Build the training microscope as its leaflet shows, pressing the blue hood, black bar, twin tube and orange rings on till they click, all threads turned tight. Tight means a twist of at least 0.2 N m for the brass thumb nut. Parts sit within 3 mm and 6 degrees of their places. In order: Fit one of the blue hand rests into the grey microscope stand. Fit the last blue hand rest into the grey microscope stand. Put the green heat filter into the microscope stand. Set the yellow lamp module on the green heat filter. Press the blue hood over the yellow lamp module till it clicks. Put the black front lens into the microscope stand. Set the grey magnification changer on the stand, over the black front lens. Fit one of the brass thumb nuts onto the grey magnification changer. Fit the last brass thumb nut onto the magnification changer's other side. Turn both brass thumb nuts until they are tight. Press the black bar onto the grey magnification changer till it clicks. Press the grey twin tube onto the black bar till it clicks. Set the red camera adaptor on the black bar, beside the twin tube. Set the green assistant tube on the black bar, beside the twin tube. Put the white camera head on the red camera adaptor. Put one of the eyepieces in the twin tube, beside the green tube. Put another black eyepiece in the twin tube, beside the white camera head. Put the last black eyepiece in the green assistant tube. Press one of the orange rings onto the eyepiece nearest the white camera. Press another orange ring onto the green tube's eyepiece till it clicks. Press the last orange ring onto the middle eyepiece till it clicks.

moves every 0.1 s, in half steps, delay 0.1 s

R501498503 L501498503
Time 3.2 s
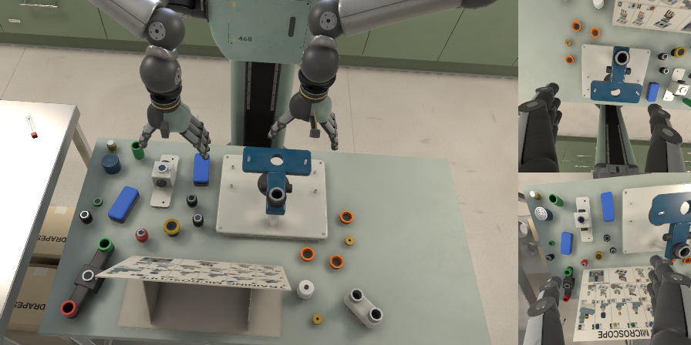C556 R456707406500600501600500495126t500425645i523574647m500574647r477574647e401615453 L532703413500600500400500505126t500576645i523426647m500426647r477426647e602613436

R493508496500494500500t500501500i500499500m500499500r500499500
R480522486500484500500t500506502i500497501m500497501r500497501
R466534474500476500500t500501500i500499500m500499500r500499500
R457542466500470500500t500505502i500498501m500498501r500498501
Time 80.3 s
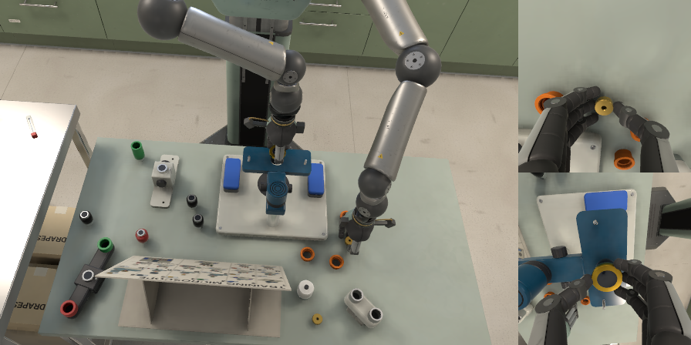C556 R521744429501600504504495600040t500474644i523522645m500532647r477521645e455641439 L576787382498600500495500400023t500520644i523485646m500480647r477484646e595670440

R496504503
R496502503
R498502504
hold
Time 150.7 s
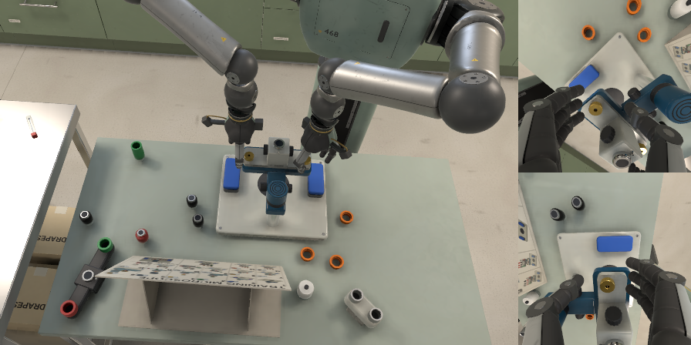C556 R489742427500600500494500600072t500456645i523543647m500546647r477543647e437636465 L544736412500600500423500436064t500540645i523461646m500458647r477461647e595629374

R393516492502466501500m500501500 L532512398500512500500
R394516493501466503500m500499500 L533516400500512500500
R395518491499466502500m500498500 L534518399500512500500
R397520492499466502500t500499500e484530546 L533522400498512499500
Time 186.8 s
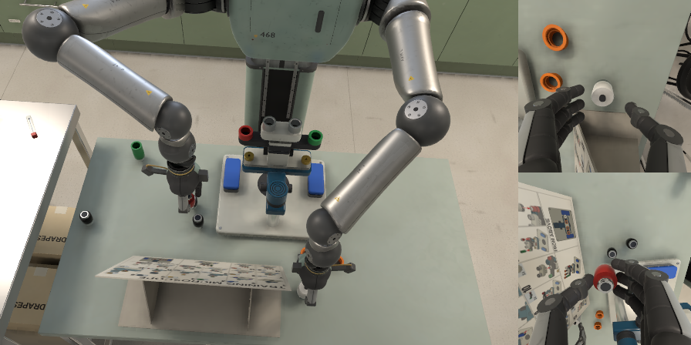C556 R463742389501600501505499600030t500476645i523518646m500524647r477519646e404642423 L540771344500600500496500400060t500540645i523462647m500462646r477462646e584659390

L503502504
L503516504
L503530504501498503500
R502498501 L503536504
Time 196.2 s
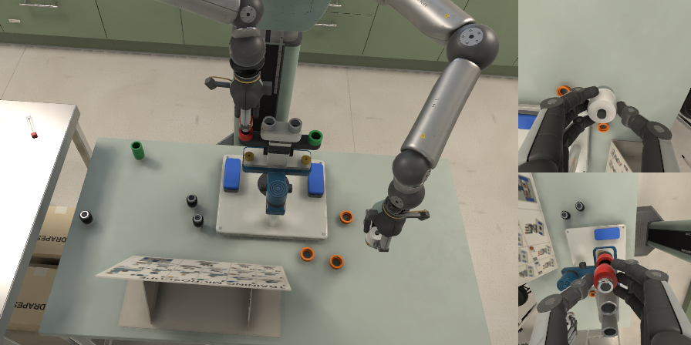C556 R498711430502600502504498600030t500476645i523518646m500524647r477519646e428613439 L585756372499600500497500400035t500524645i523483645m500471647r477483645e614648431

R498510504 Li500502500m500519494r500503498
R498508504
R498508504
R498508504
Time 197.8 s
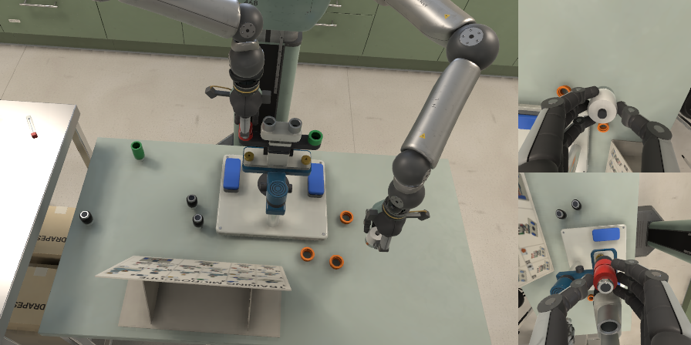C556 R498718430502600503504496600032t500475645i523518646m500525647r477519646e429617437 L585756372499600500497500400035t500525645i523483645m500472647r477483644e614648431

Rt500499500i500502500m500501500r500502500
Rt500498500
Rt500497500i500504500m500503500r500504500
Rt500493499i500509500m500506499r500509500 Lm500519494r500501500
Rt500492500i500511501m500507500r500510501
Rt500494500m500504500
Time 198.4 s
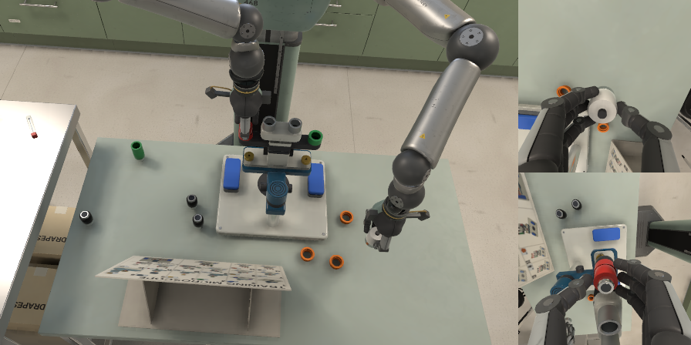C556 R498718430502600503504496600041t500471645i523525646m500529647r477526646e429617437 L585756372499600500497500400035t500525645i523483645m500472647r477483644e614648431

Rm500502500r500504500
Ri500502500r500502500
R498494504
R498474504r500501500
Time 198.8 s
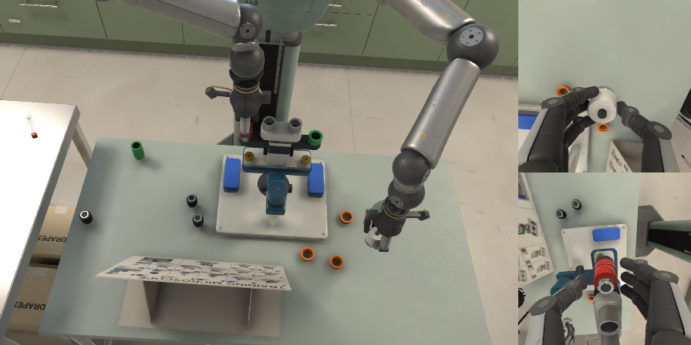C556 R498718430502600503504496600048t500467645i523531647m500532647r477531647e429617437 L585756372499600500497500400035t500525645i523483645m500472647r477483644e614648431

R496456503t500498500i500502500m500501500r500502500
R491458505m500502500r500503500
R483470507i500502500r500502500
R460498514
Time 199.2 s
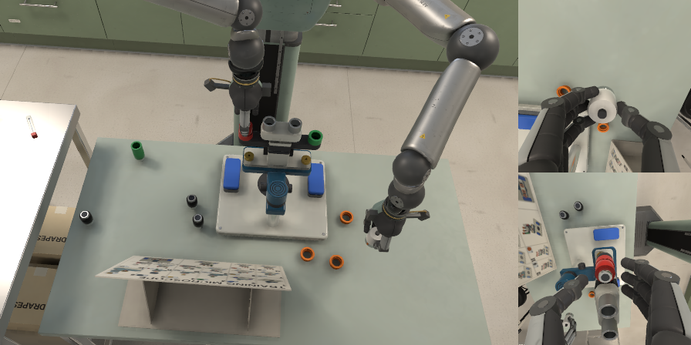C556 R497710431502600503504497600050t500465645i523533647m500533647r477533647e426613440 L585756372499600500497500400035t500525645i523483645m500472647r477483644e614648431

R436522518e445510518
R418538522
R413544524
R412548526499500502500
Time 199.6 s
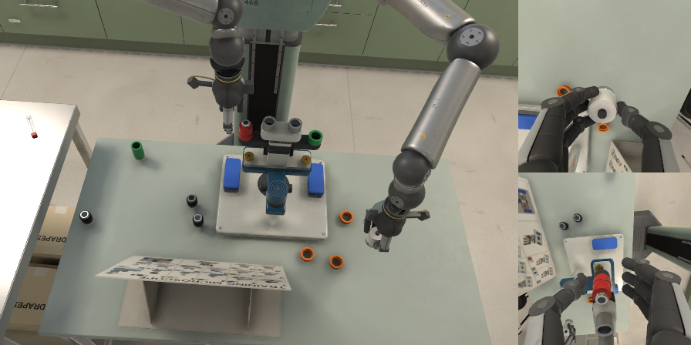C556 R483716434502600503504497600051t500465645i523534647m500534647r477534647e411617445 L585756372499600500497500400035t500525645i523483645m500472647r477483644e614648431

R412550526
R414552525e428540538
R415552523497500501500e432540545
R415552523e436542549
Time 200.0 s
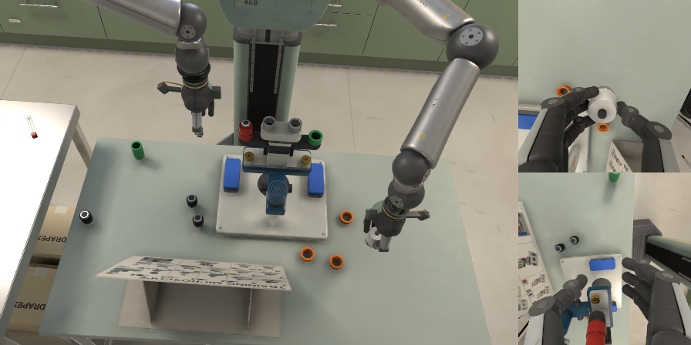C556 R464727440502600503504497600051t500465645i523534647m500534647r477534647e395626454 L585756372499600500497500400035t500525645i523483645m500472647r477483644e614648431

R414554525
R417552524499500502500
R417552524
R417556524
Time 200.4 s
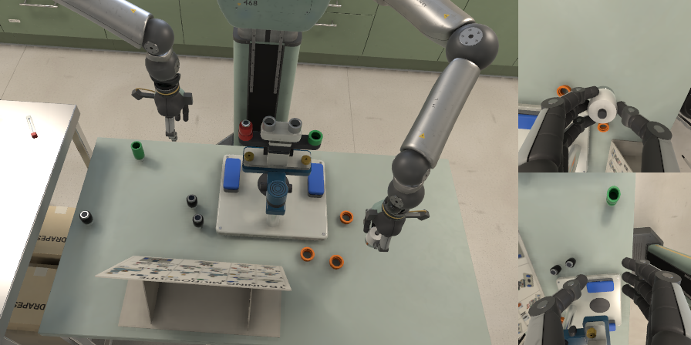C556 R445739445501600502504498600051t500465645i523534647m500534647r477534647e381637469 L585756372499600500497500400035t500525645i523483645m500472647r477483644e614648431

R417556524497500501500e451568583
R419558525496500503500e455570587
R420558523e466552584
R425558521e477542575 Le495502496
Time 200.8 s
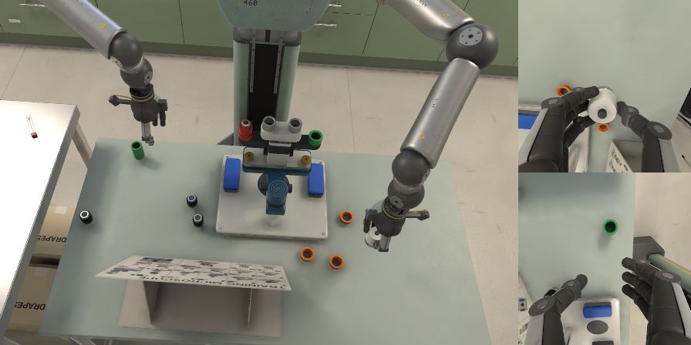C556 R427752450501600501504499600051t500465645i523534647m500534647r477534647e371651489 L585756372499600500497500400035t500525645i523483645m500472647r477483644e614648431

R433558519e485534564
R453550515e493522537
R479538507
R494522504
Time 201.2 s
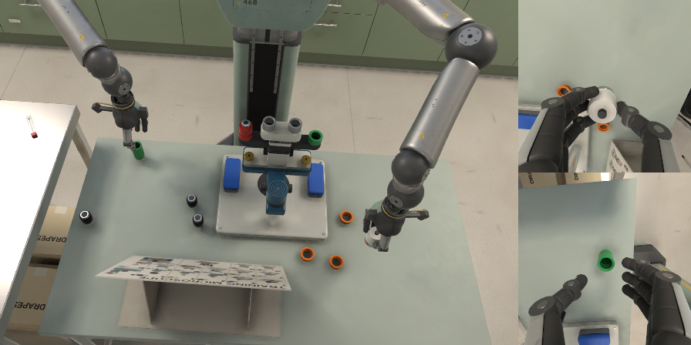C556 R415764453501600501504499600051t500465645i523534647m500534647r477534647e369656498 L585756372499600500497500400035t500525645i523483645m500472647r477483644e614648431

R501508503
hold
hold
hold
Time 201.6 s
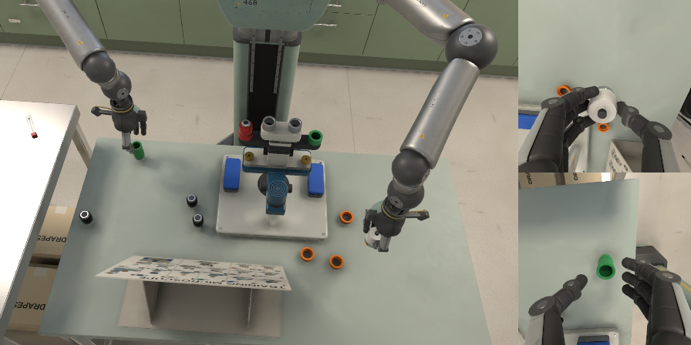C556 R414767454500600500504499600051t500465645i523534647m500534647r477534647e369657498 L585756372499600500497500400035t500525645i523483645m500472647r477483644e614648431

hold
hold
Li500503499r500501500
R502498501
R504498500
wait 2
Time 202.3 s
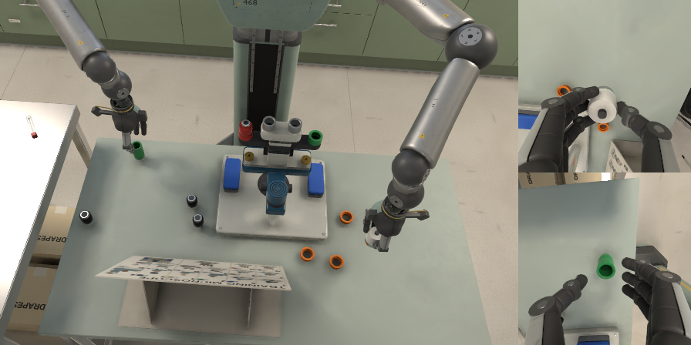C556 R415766453500600500504500600051t500465645i523534647m500534647r477534647e369657497 L585756372499600500497500400035t500525645i523483645m500472647r477483644e614648431

hold
R501516503
R502532501500502500500
R502538501
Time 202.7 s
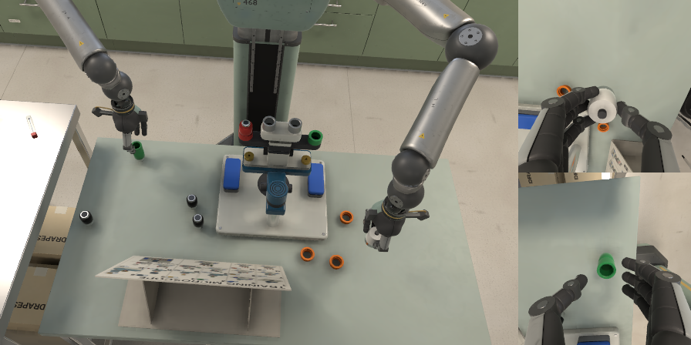C556 R415769454500600501505499600051t500465645i523534647m500534647r477534647e370657495 L585756372499600500497500400035t500525645i523483645m500472647r477483645e614648431

R502534501
R501528503
R501518503
R501508503
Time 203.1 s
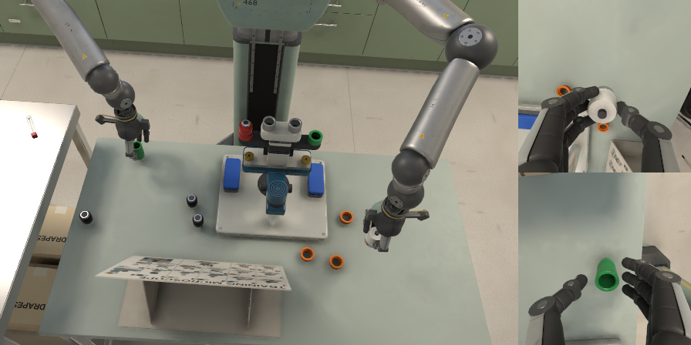C556 R415776453500600501505499600051t500465645i523534647m500534647r477534647e370659492 L585756372499600500497500400035t500525645i523483645m500472647r477483645e614648431

hold
hold
Rt500501500i500498500m500498500r500498500
Rt500505500i500495500m500494500r500495500
Rt500508500i500491500m500491500r500492500
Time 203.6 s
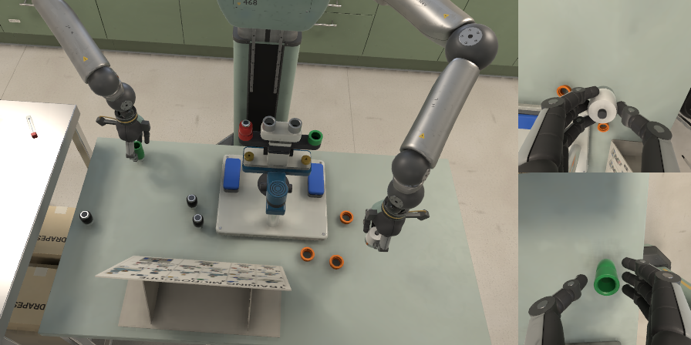C556 R415777453500600501505499600050t500465645i523533647m500533647r477533647e370659492 L585756372499600500497500400035t500525645i523483645m500472647r477483645e614648431

Rt500511500i500489500m500489500r500490500
Rt500502500i500499500m500499500r500499500
Rt500505499i500498499m500497499r500497499
Rt500506499i500497499m500496499r500497499
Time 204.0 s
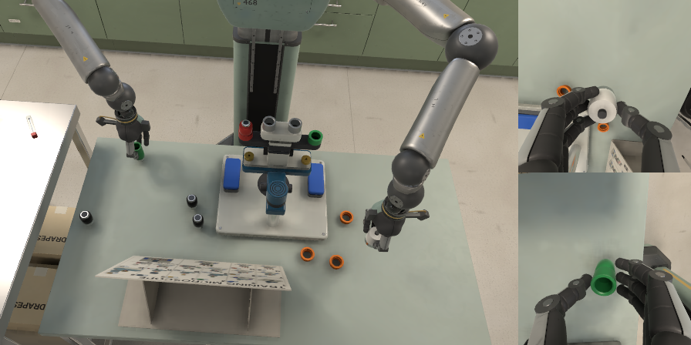C556 R415777453500600501505499600035t500473645i523525647m500525647r477526647e370659492 L585756372499600500497500400035t500525645i523483645m500472647r477483645e614648431

hold
Rt500504499
Ri500498500m500495499r500498500
Rt500503499
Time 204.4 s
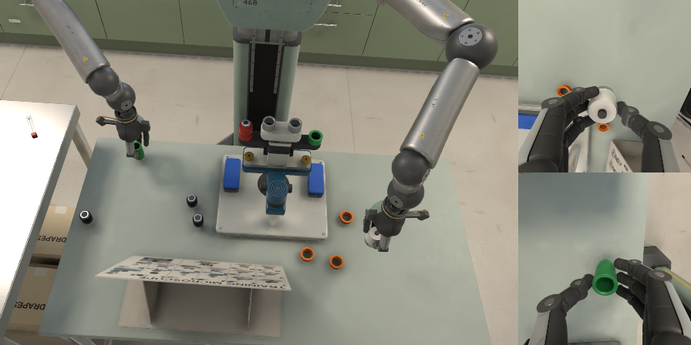C556 R415777453500600501505499600031t500476644i523522646m500525647r477522646e370659492 L585756372499600500497500400035t500525645i523483645m500472647r477483645e614648431

hold
Ri500499500m500494499r500499500
hold
hold
R502468501
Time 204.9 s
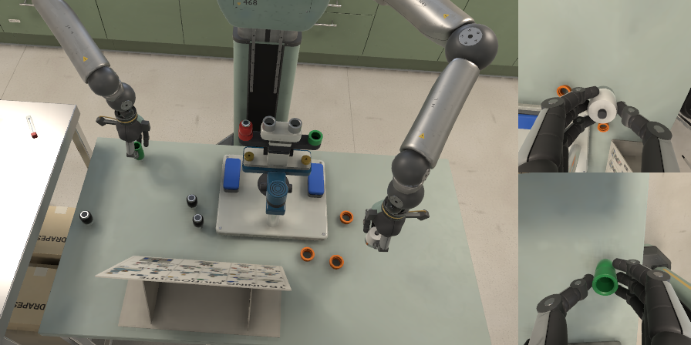C556 R415777453500600501505499600030t500476644i523520646m500524647r477521646e370659492 L585756372499600500497500400035t500525645i523483645m500472647r477483645e614648431

R502436501
R506412501
R510398498
R514392494500500500500
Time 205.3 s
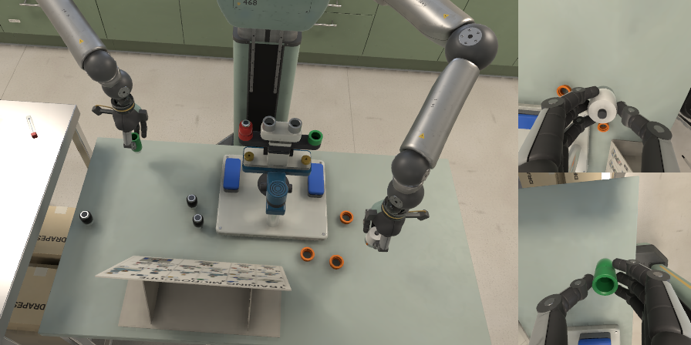C556 R416759453501600500505500600030t500476644i523520646m500524647r477521646e369656499 L585756372499600500497500400035t500525645i523483645m500472647r477483645e614648431

R519396489
R519420489
R517446493
R517456493
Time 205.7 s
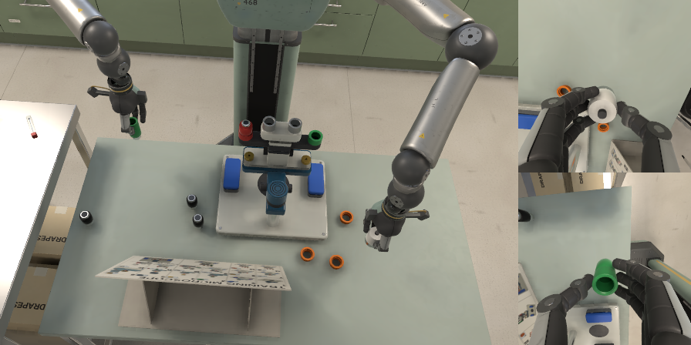C556 R419742450501600500505500600030t500476644i523520646m500524647r477521646e369653499 L585756372499600500497500400035t500525645i523483645m500472647r477483645e614648431

R517458493500500500500
R520456492e507470477
R530444488e509448462
R539426483e517436452
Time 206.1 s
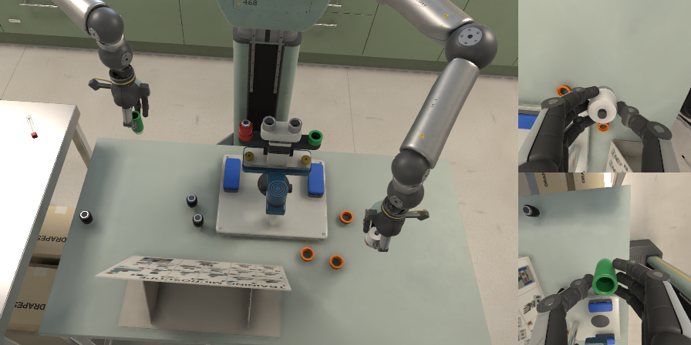C556 R424732448501600500505500600030t500476644i523520646m500524647r477521646e370646494 L585756372499600500497500400035t500525645i523483645m500472647r477483645e614648431

R552420481e523430444
R564420478500500500500e535418437
R575422479e546400438
R579426479e558398441
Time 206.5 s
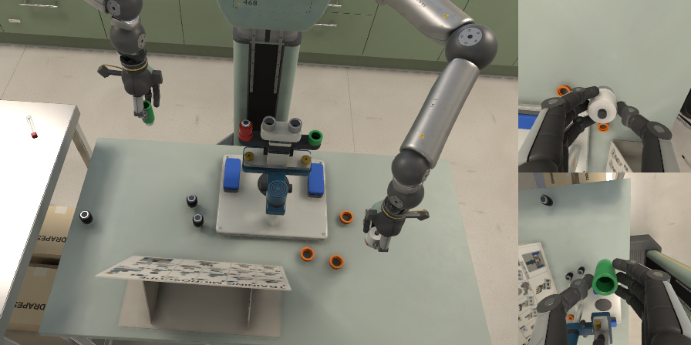C556 R437715443500600499505501600030t500476644i523520646m500524647r477521646e377628482 L585756372499600500497500400035t500525645i523483645m500472647r477483645e614648431

R586430479498500499500e563412444
R590438479
R594444481
R596450482
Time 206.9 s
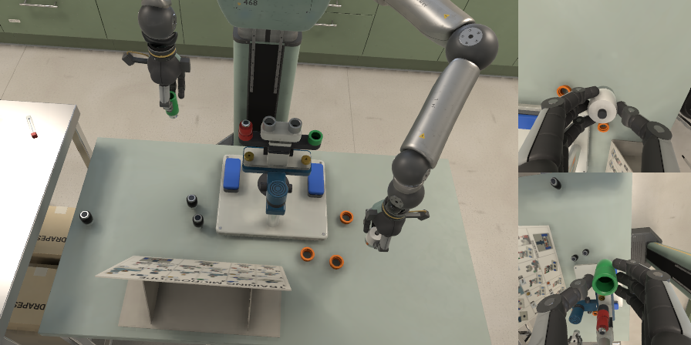C556 R456701438500600499505501600030t500476644i523520646m500524647r477521646e391611469 L585756372499600500497500400035t500525645i523483645m500472647r477483645e614648431

R597454483e580448450
R600458486e585452454
R599462488e585462457
R601466489
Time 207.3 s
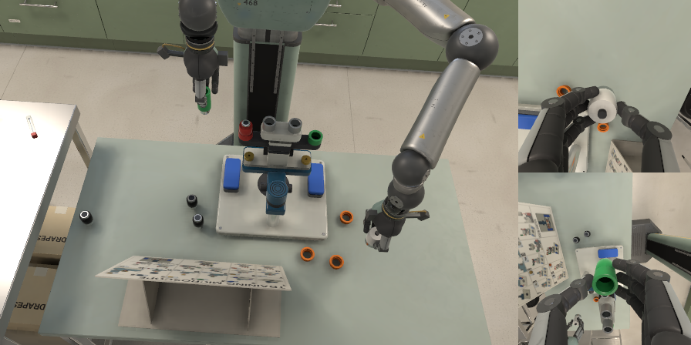C556 R478692433499600499505501600030t500476644i523520646m500524647r477521646e410600459 L585756372499600500497500400035t500525645i523483645m500472647r477483645e614648431

R605470489498498499500
R603476490
R604480493e598484472
R605484494e601486476
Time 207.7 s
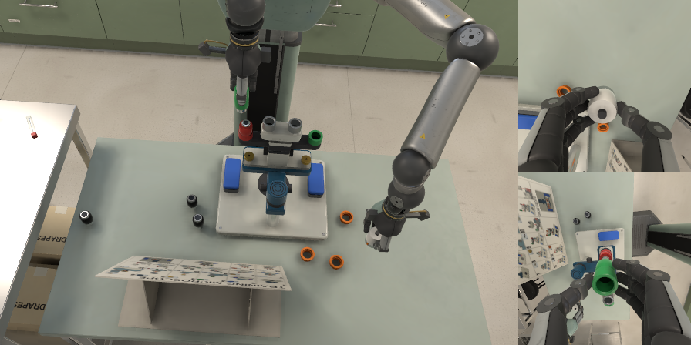C556 R501687430499600498505502600030t500476644i523520646m500524647r477521646e431595451 L585756372499600500497500400035t500525645i523483645m500472647r477483645e614648431

R605490495e602494478
R606498496e603500481
R604508497498500499500e603508486
R601516498e601516489
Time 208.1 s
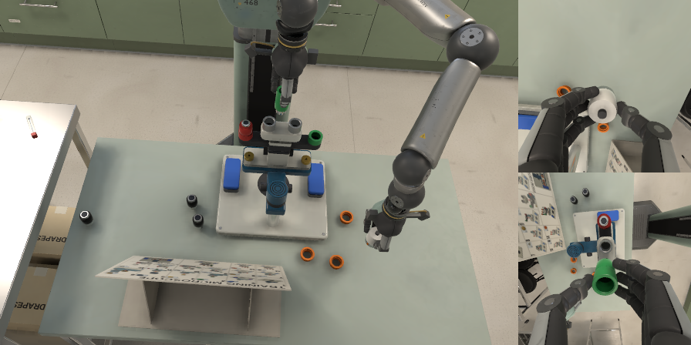C556 R525687428499600498505502600030t500476644i523520646m500524647r477521646e454594447 L585756372499600500497500400035t500525645i523483645m500472647r477483645e614648431

R596534500e597528487
R581554502e586538484
R555568502
R526570502e534550472
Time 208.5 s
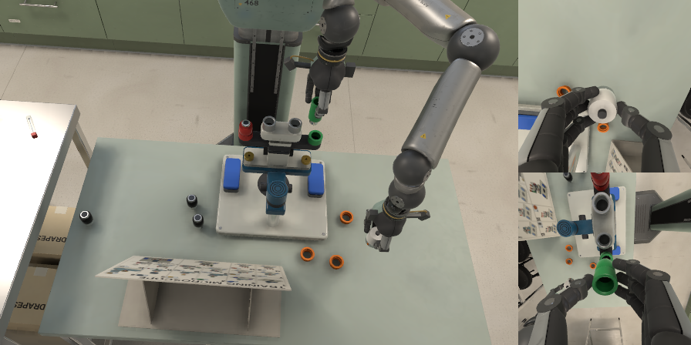C556 R544698428499600498505502600030t500476644i523520646m500524647r477521646e473602444 L585756372499600500497500400035t500525645i523483645m500472647r477483645e614648431

R504552500e514540476
R495522502
R496504505
R498498504
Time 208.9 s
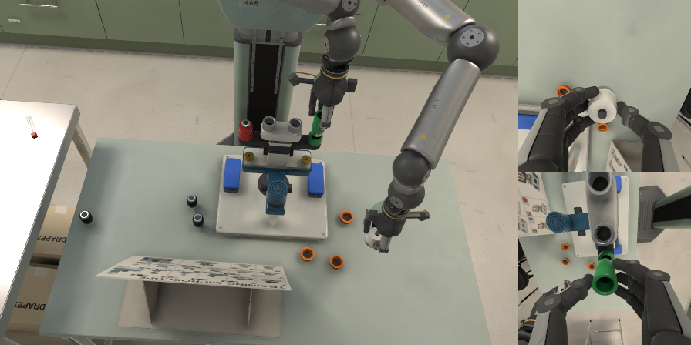C556 R544705428499600498505502600030t500476644i523520646m500524647r477521646e475607441 L585756372499600500497500400035t500525645i523483645m500472647r477483645e614648431

hold
hold
hold
hold
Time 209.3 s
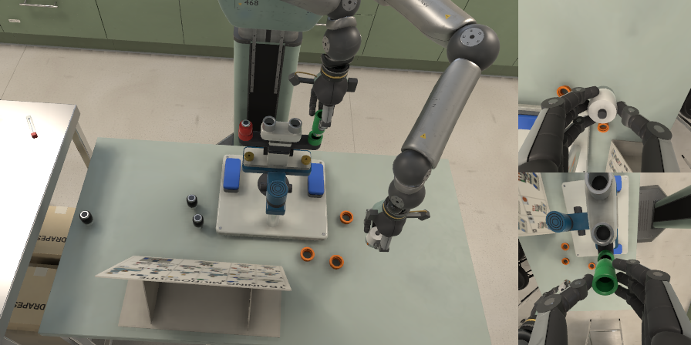C556 R545705428499600498505502600030t500476644i523520646m500524647r477521646e475607441 L585756372499600500497500400035t500525645i523483645m500472647r477483645e614648431

R496498505
R493498505t500503500m500493498
hold
hold
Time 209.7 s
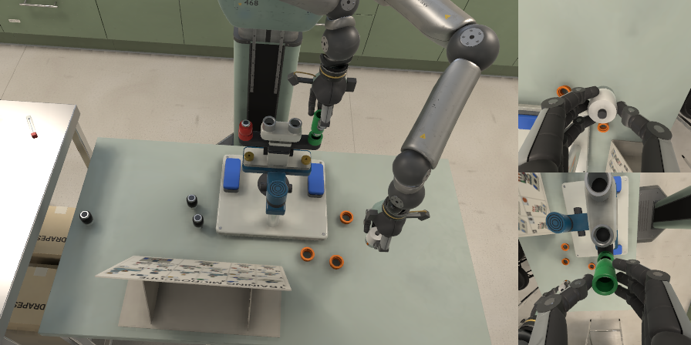C556 R544705428499600498505503600030t500476645i523520646m500524647r477521646e474607441 L585756372499600500497500400035t500525645i523483645m500472647r477483645e614648431

hold
R497502501501500498500
R497506501500500496500
R496508503
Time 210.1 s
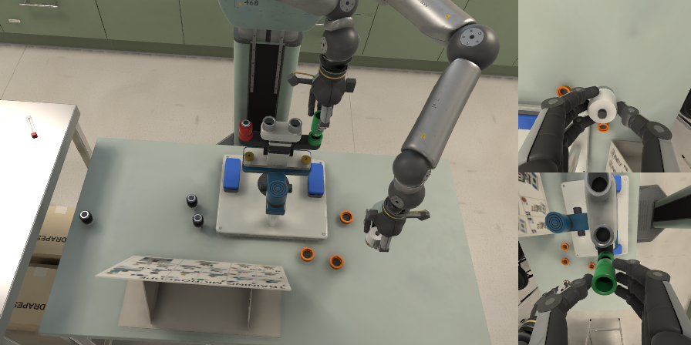C556 R544706428501600498505502600030t500476645i523520646m500523647r477521646e473607440 L585756372499600500497500400035t500525645i523483645m500472647r477483645e614648431

R498506504501500498500
R498508504
R498508504
R498508504
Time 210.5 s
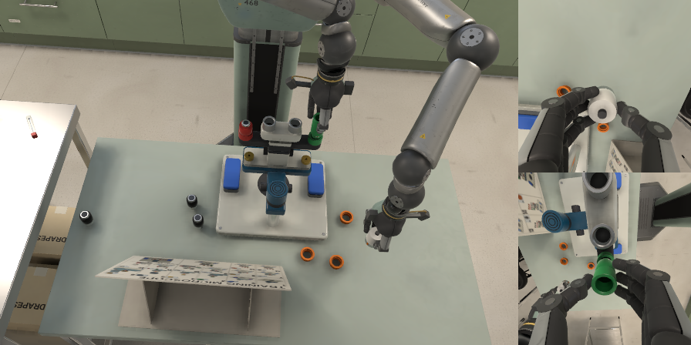C556 R544708428501600498505502600030t500476645i523520646m500523647r477521646e473609439 L585756372499600500497500400035t500525645i523483645m500472647r477483645e614648431

R496506503
R497504501
R497502501
hold
